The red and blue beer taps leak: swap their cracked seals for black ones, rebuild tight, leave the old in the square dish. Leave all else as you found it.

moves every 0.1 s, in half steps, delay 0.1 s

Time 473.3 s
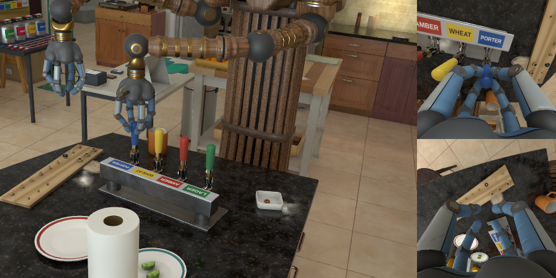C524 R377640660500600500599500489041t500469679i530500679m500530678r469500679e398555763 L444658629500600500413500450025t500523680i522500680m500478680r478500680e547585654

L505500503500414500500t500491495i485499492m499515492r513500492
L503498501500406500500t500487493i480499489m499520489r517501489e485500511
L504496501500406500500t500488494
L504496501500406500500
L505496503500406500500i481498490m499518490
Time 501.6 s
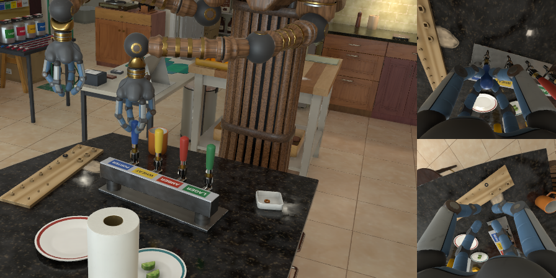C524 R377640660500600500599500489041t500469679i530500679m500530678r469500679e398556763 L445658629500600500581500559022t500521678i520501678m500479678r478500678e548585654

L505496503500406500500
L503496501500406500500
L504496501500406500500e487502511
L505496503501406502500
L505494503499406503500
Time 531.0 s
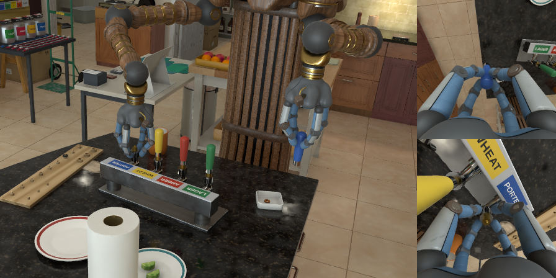C524 R445681629500600500409500542037t500472678i528500678m500528678r471500679e414583727 L570625549500600500406500466022t500521678i520500679m500479679r478500678e629569635

R499498504498594501500 Lt498489494
R499498503500594500500 Lt498489494
R501498502500594500500 Lt498489494
R501498502500594500500 Lt498489494
R501498502500594500500 Lt498489494
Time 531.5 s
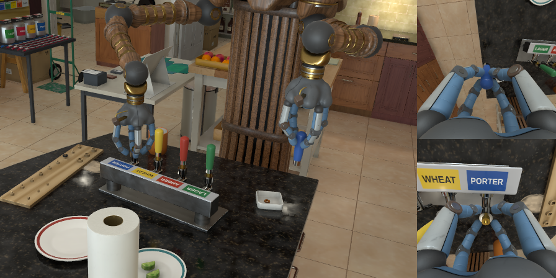C524 R445681629500600500477500597037t500472678i528500678m500528678r471500679e414582726 L570625549500600500406500466022t500521678i520500679m500479679r478500678e629569635

R499498503498594501500 Lt498489494
R499498504498594501500 Lt498489494
R499498504500594500500 Lt498489494
R501498504500592500500 Lt498489494
R501498502500592500500 Lt498489494
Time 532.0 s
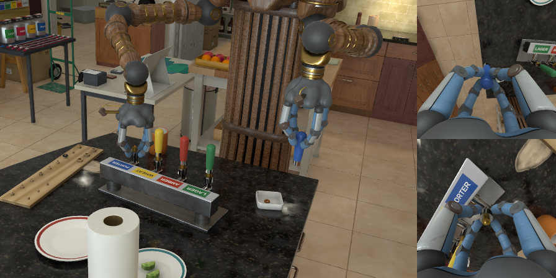C524 R445681629500600500562500578037t500472678i528500678m500528678r471500679e414581726 L570625549500600500406500466022t500521678i520500679m500479679r478500678e629569635

R499498503500594500500 Lt498489494
R499498504500594500500 Lt498489494
R501498504500594500500 Lt498489494m499516491
R501498502500594500500 Lt498489494
R499498503500594500500 Lt498489494
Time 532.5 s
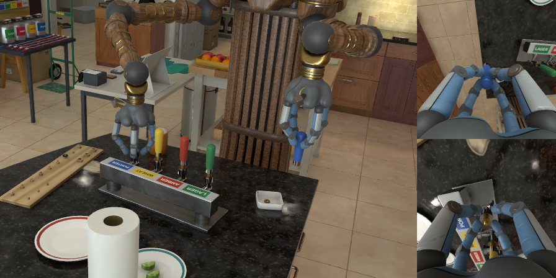C524 R445681629500600500600500500037t500472678i528500678m500528678r471500679e415579726 L570625549500600500406500466022t500521678i520500679m500479679r478500678e629569635

R499498503500594500500 Lt498489494
R501498504500592500500e518464484 Lt498489494
R501498504500578500500e526444477 Lt498489494
R501494502500542500500 Lt498489494
Lt498489494
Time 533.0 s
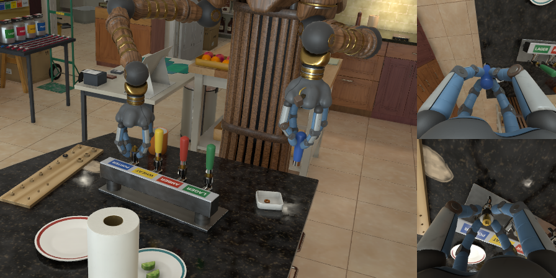C524 R445681629500600500565500424037t500472678i528500678m500528678r471500679e418571723 L570625549500600500406500466022t500521678i520500679m500479678r478500678e629570635

Lt498489494
Lt498489494
Lt498489494
Rt500501500i500500501r501500500 Lt498489494
R499498503498498501500t500504500i496500500m500496500r504500500 Lt498489494
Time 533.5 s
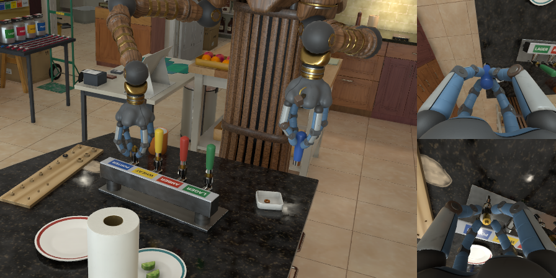C524 R445681629500600500562500421037t500472678i528500678m500528678r471500679e418570723 L570625549500600500406500466022t500521678i520500679m500479678r478500678e629570635

R499498503498494501500i496500500 Lt498489494
R499498504500490500500t500504500i495500500r505500500 Lt498489494
R501500504500488500500t500504500i495500500m500496500r505500500 Lt498489494
R501500502500474500500t500504500i495500500m500501500r505500500 Lt498489494
R499498503500456500500t500501499i497500498m500498499r502501499 Lt498489494
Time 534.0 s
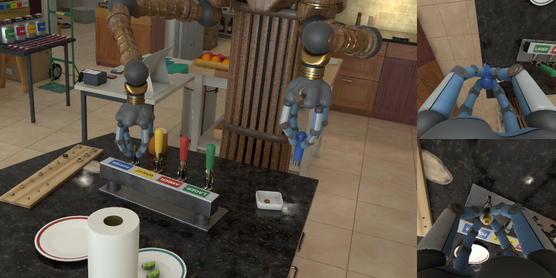C524 R445681629500600500567500425029t500476679i524500679m500525679r476500679e418570723 L570625549500600500406500466022t500521678i520500679m500479678r478500678e629570635

R499500504499436498500t500505497i491499495m501492496r508501495e496534499 Lt498489494
R501500502499416498500t500509494i485499491m501484492r515501491e493542504 Lt498489494m500516491
R499500503500408500500t500511494i483499491m501483491r518501490 Lt498489494
R499498504498406501500m501484492 Lt498489494
R501498504498406501500 Lt498489494
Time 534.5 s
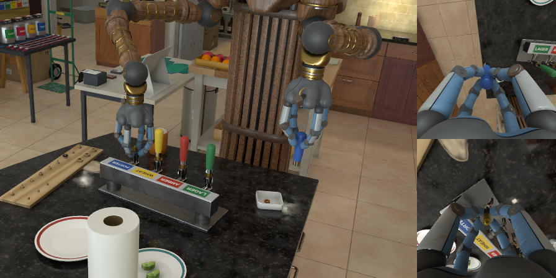C524 R445681629501600500598499482026t500478678i522501678m499524678r477499678e416575725 L570625549500600500406500466022t500521678i520500679m500479678r478500678e629570635

R501498504500406500500i484498491 Lt498489494
R501498504500406500500i484498492r517502491 Lt498489494
R501498504500406500500 Lt498489494i485500492
R499498504498406501500 Lt498489494
R499498504498406501500 Lt498489494
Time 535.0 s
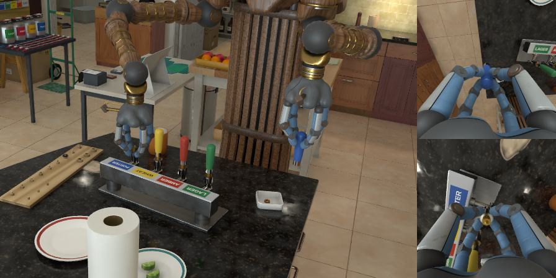C524 R445681629501600500575500566025t500478678i522501678m499523678r477499678e415578725 L570625549500600500406500466022t500521678i520500679m500479678r478500678e629570635

R499498504500406500500 Lt498489494
R499498504500406500500 Lt498489494
R499498504500406500500 Lt498489494
R499498504500406500500 Lt498489494
R499498504500406500500i484497492m502486493r517503492 Lt498489494
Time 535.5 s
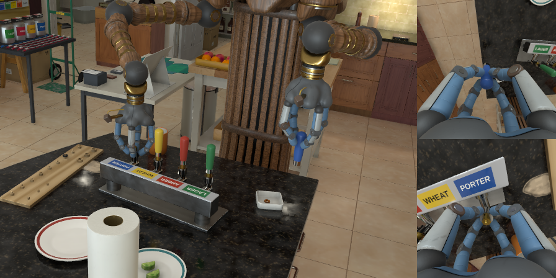C524 R445681629500600500495500600025t500478678i522501678m499523678r477499678e415580726 L570625549500600500406500466022t500521678i520500679m500479678r478500678e629570635

R499498504500408500500 Lt498489494
R499498504500408500500 Lt498489494
R499498504500406500500 Lt498489494
R497498505500406500500 Lt498489494
R497500505500406500500 Lt498489494
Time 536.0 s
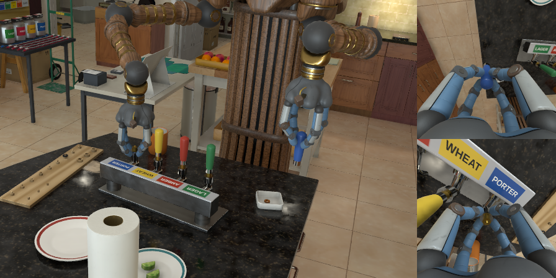C524 R445681629500600500418500558026t500478678i523500678m500523678r478499678e415581726 L570625549500600500406500466022t500521678i520500679m500479678r478500678e629570635

R497500505500406500500 Lt498489494
R499498504500406500500 Lt498489494
R499500503500406500500 Lt498489494
R499500503500406500500i483498491m499485493 Lt498489494
R499500503500406500500 Lt498489494
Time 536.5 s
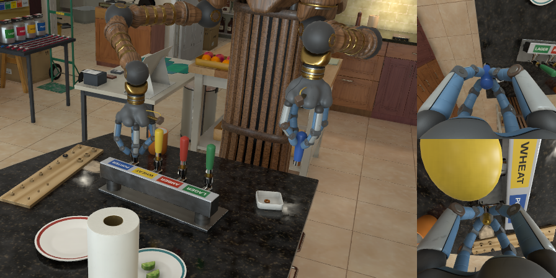C524 R445681629500600500404500472026t500478678i523500678m501523678r478499678e414582727 L570625549500600500406500466022t500521678i520500679m500479678r478500678e629570635

R499500503500406500500 Lt498489494
R499500503500406500500 Lt498489494
R499500503500406500500 Lt498489494
R499500504500406500500 Lt498489494
R499500504500412500500 Lt498489494
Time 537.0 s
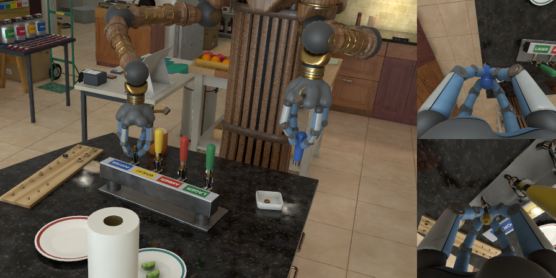C524 R445680629500600500463500407025t500478678i523500678m500523678r478499678e414583727 L570625549500600500406500466022t500521678i520500679m500479678r478500678e629570635

R499500503500442500500 Lt498489494
Lt498489494
Lt498489494m499516492
Lt498489494
Rt500508496i487498493m500488494r513502493 Lt498489494
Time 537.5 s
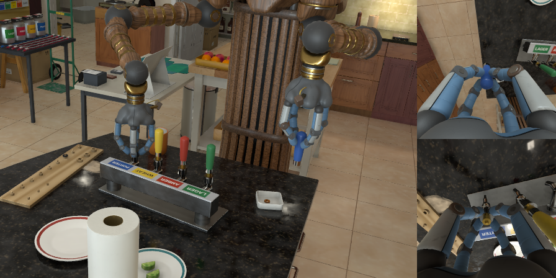C524 R445680629500600500506500400026t500478678i523500678m500523678r478499678e414584727 L570625549500600500406500466022t500521678i520500679m500479678r478500678e629570635

R499500503500504500500t500503499i495499498m500495498r505501498 Lt498489494
R499500503500506500500t500499500i501500500m500501500r499500500 Lt498489494
R499500504500510500500t500499500i501500500m500501500r499500500 Lt498489494
R499500504500514500500t500498500i501500500m500502500r498500500 Lt498489494
R499500503500528500500t500498500i502500500m499502500r498500500 Lt498489494
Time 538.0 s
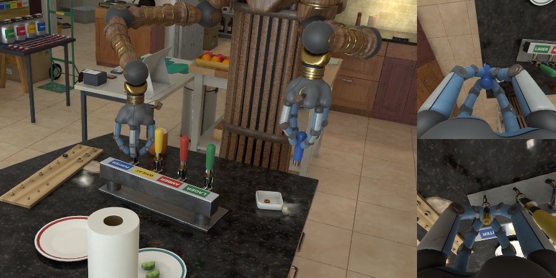C524 R445680629500600500502500400029t500476678i524500679m500525678r476499679e414584727 L570625549500600500406500466022t500521678i520500679m500479679r478500678e629570635

R499500503500546500500t500497500i503500500m499503500r497500500 Lt498489494
R499498503500568500500 Lt498489494
R501498504500586500500m500501500 Lt498489494
R501498504500592500500t500499500i501500500r498500500 Lt498489494
R501498502498592501500t500499500i501500500m500501500 Lt498489494
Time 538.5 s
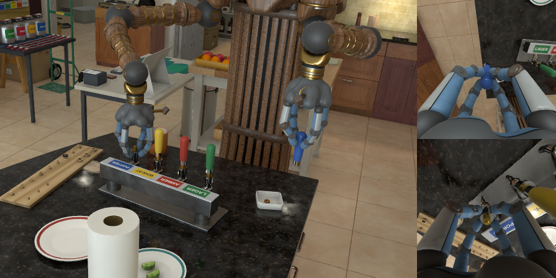C524 R445681629500600500451500413035t500473678i527500679m500528678r473499679e414583727 L570625549500600500406500466022t500521678i520500679m500479679r478500678e629570635

R501498502498594501500 Lt498489494
R501498504500594500500t500499500i501500500 Lt498489494
R499498504499594498500 Lt498489494m500516491
R499498503499594498500 Lt498489494
R499498503500592500500 Lt498489494
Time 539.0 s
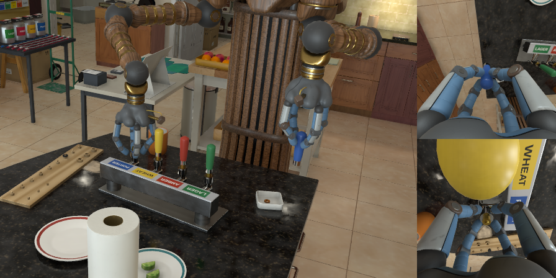C524 R445681629500600500401500484037t500472678i529500679m500529678r472499679e414582727 L570625549500600500406500466022t500521678i520500679m500479679r478500678e629570635

R501498504500592500500e506508492 Lt498489494
R501498504500594500500 Lt498489494
R499500503500594500500 Lt498489494
R499498503498592501500 Lt498489494
R499498504500592500500 Lt498489494
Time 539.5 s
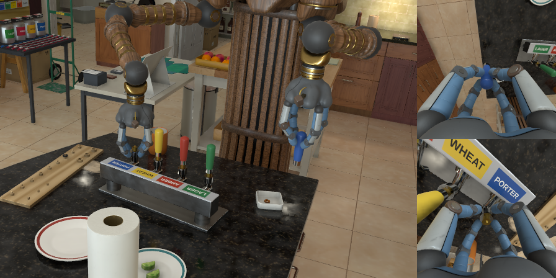C524 R445681629501600500426500567037t500472678i529500679m500529678r471499679e414581726 L570625549500600500406500466022t500521678i520500679m500479678r478500678e629570635

R499498504500594500500 Lt498489494i485501491
R501498502500594500500 Lt498489494
R501498502500594500500 Lt498489494
R499498503500594500500 Lt498489495i485501492
R499498504500592500500 Lt498489495
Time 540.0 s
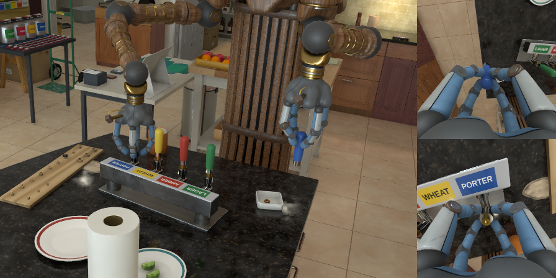C524 R445681629500600500506500600037t500472678i529500679m500529678r471499679e415579726 L570625549500600500406500466022t500521678i520501678m500479678r478500678e629570635

R501498504500592500500 Lt498489494
R501498504500594500500 Lt498489494m499516492r519500490
R501498502500594500500e506504494 Lt498489494
R499498503500592500500 Lt498489494
R499498503500592500500 Lt498489494
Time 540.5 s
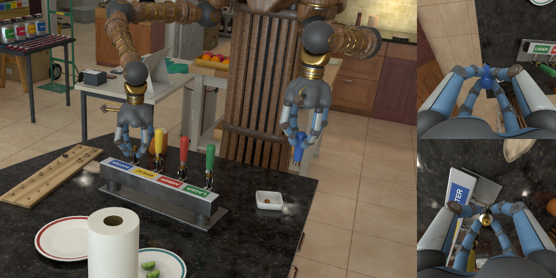C524 R445681629500600500582500557037t500472678i529500679m500529678r471499679e415577726 L570625549500600500406500466022t500521678i520501678m500479678r478500678e629570635

R501498502500594500500 Lt498489494
R501498504500594500500e512488486 Lt498489494
R501498504500594500500 Lt498489494
R501498502500592500500e520472479 Lt498489494
R499498503500592500500e524464477 Lt498489494i485500492
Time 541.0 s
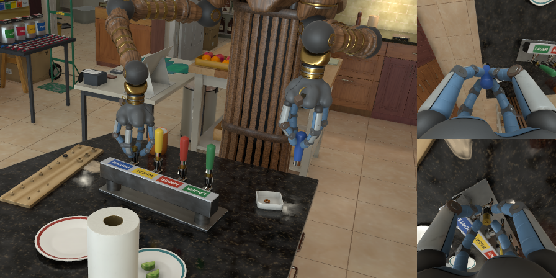C524 R445681629500600500596500471037t500472678i529500679m500529678r471499679e416573724 L570625549500600500406500466022t500521678i520501678m500479679r478500678e629570635

R499496503500588500500 Lt498489494
R501498504500554500500 Lt498489494
Lt498489494
Lt498489494
R499498504499500498500 Lt498489494
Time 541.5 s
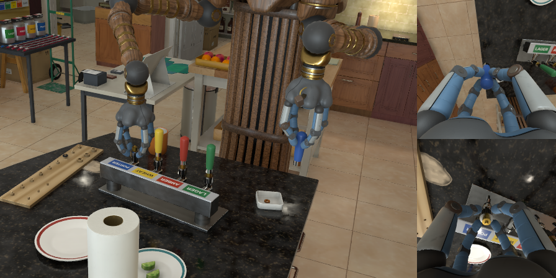C524 R445681629500600500563500422037t500472678i529500679m500529678r471499679e419566722 L570625549500600500406500466022t500521678i520500678m500479679r478500678e629570635

R499498503t500502500i497500500m500498500r502501500 Lt498489494
R499498503500496500500t500504500i495500500m500496500r505501500 Lt498489494
R501498504500492500500i495500500 Lt498489494
R501498504500490500500t500504501i495500500m500496500r505500500 Lt498489494
R499500503500486500500t500504501i495500500m500496500r505500500 Lt498489494
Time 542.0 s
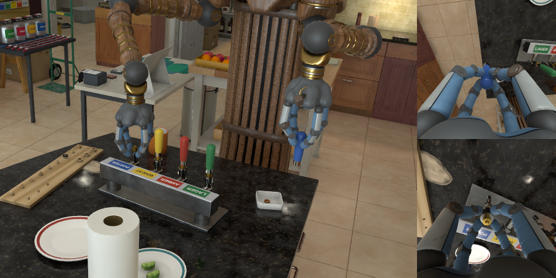C524 R445681629501600500565500424031t500475678i525500679m500526679r475500679e419567722 L570625549500600500406500466022t500521678i520500678m500479679r478500678e629570635

R499500503500470500500t500504500i499500500m501500500r500499500 Lt498489494
R499498504498452501500t500503498i494500497m500496498r505500497e497526497 Lt498489494
R501500504498430501500t500507495i487500493m501489494r512501493e484560509 Lt498489494
R501500502500414500500t500511493i482499490m501482491r518501490e485572511 Lt498489494
R499498503500408500500i482499490r518501490 Lt498489494
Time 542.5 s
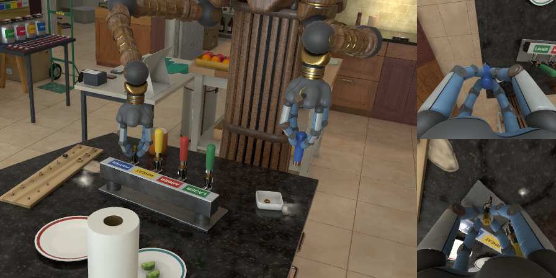C524 R445681629500600500589500454027t500477679i522500679m499524678r476499679e417572724 L570625549500600500406500466022t500521678i520500678m500479679r478500678e629570635

R499496503500406500500r517501491 Lt498489494
R499496504498406501500 Lt498489494
R499496504498406501500 Lt498489494
R499496503500406500500 Lt498489494
R499496503500408500500 Lt498489494i486501493
